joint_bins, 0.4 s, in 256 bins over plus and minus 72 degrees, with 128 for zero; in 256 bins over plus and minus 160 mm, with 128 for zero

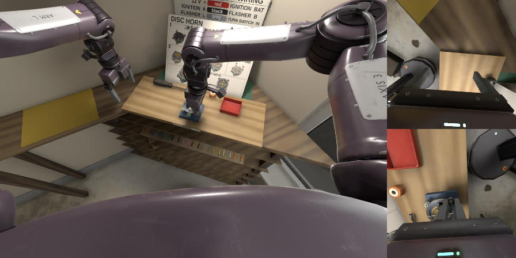R joints 101 16 -112 86 -72 11 94, 508 -53 77, 0 0 -100, -91 42 0, 15. L joints 108 22 -130 60 -68 30 15, 625 249 113, 0 0 -100, 92 -39 0, 110. Torso joints 755. Base. Camera 123 -4 590, 50 -5 -86, -9 -100 0

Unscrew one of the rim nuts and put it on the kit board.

129 128 126 129 129 129 183 0 128 128 128 129 128 128 128 255 128 128 128 128
